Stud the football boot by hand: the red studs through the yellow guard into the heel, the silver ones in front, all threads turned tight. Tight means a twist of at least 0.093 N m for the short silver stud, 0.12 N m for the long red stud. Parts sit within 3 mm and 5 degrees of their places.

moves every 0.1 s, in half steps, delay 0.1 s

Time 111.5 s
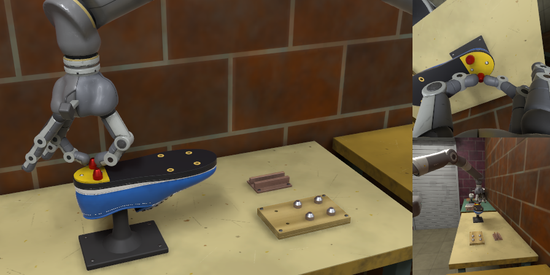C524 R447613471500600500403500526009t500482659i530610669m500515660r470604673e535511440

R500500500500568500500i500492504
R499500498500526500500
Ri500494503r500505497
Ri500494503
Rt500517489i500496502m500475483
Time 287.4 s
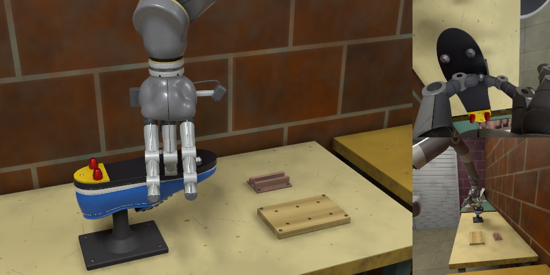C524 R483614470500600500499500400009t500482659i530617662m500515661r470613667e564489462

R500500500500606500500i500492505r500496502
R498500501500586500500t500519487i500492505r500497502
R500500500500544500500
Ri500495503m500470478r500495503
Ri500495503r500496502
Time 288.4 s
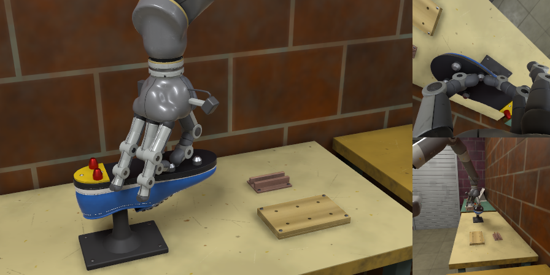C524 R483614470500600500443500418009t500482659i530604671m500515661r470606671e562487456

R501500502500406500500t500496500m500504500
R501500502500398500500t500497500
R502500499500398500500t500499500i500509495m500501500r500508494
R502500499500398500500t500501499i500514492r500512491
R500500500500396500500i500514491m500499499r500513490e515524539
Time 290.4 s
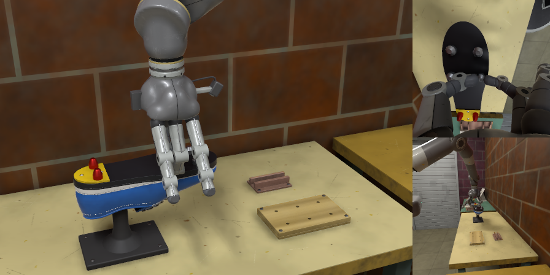C524 R483614470500600500535500406009t500482658i530619662m500515660r470615665e569496473

Ri500492506r500497502
Ri500492505m500470479
R498500501500504500500i500492505r500500499
R497500499500518500500i500493504r500501499
R497500499500532500500i500492504
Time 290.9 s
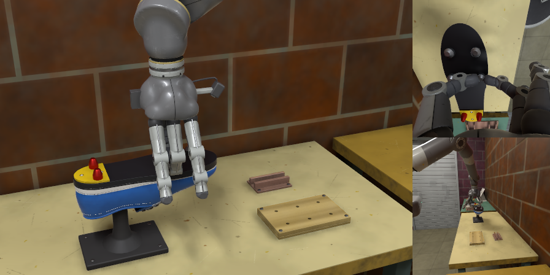C524 R483614470500600500525500403009t500483659i530606671m500515661r470605672e569496472

R500500500500538500500
R500502500500536500500i500494503
R500502500500522500500i500494503
hold
hold
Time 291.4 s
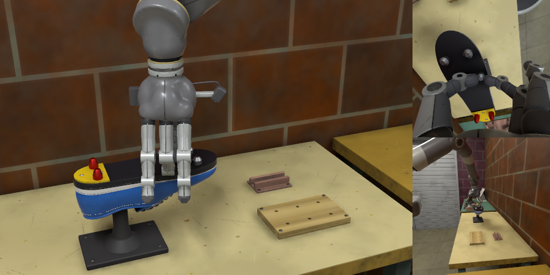C524 R483614470500600500500500400009t500483659i530597675m500515661r470603673e568495470

Rt500514491i500499500m500478486r500503498
Rt500504498i500501499m500493497r500501499
Rt500499500i500502499m500501500r500501500
Rt500497500m500502500
Rt500496500m500504500
Rt500495500i500502499m500505500r500503498
Rt500489499i500514492m500512499r500512492
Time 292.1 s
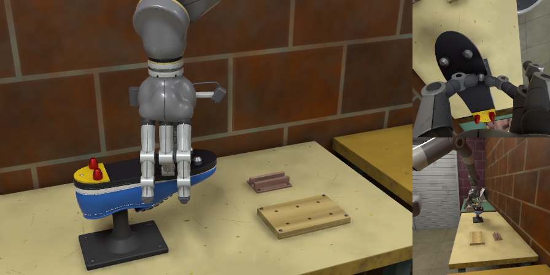C524 R483614470500600500499500400013t500480659i530597675m500517661r470603673e568495470

Rt500483500i500517490m500519502r500513491
Rt500482508i500516490m500524515r500511492
Rt500473518i500514490m500524517r500506495
Rt500473515i500511492m500526512r500505496
R501504502t500464512i500508493m500526505r500505496
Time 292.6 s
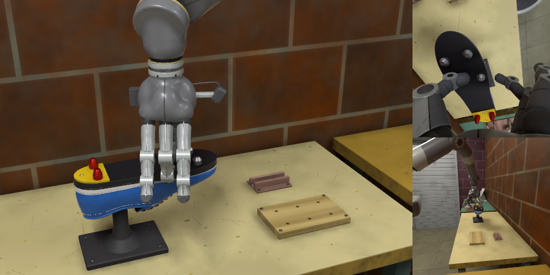C524 R483613470500600500499500400058t500463664i530616664m500544673r470614666e568494470

Rt500454504i500504496m500527501r500505496
Rt500440496i500501499m500527500r500505496
Rt500447492i500505496m500522500r500505496
Ri500505496r500505496
Rt500486494r500505495
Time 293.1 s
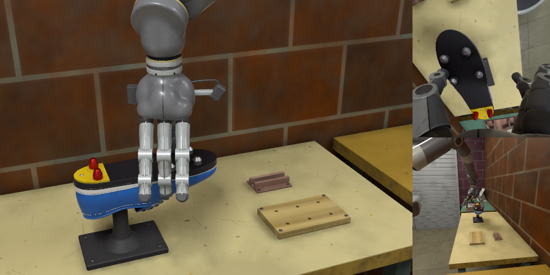C524 R482613469500600503500503400152t500406674i530622660m500585678r470620662e567493469

Rt500507504m500501500
Rt500513507
R500496500t500513507
R500492500
R500478500t500505502
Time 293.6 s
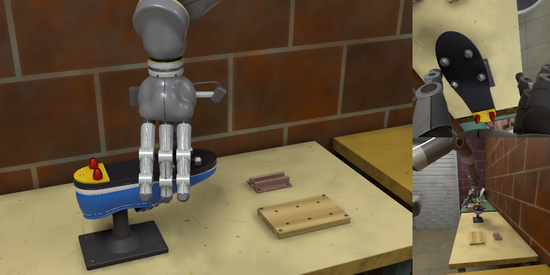C524 R483614470500600500499500400152t500402673i530623658m500590678r470624657e568494470

R501462497e516486497
R507438497
R515422495
R527420488t500499500
R542428481
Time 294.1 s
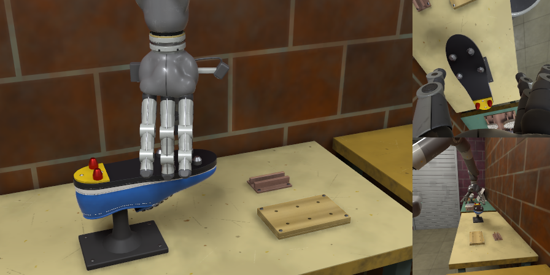C524 R484601469500600500499500400152t500408676i530623658m500590678r470625657e573488468

R555440476
R563454474
R557470475
R544482481
R529490487
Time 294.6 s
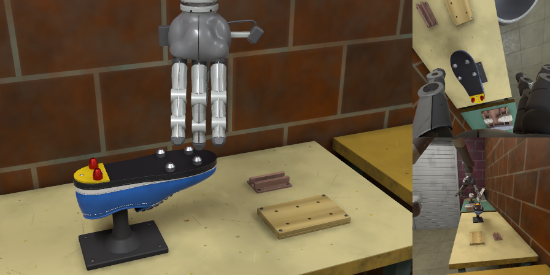C524 R498586463499600501499501400152t500407676i530623658m500590678r470625657e588474460

R518494492
R511498495
R504498498
hold
hold
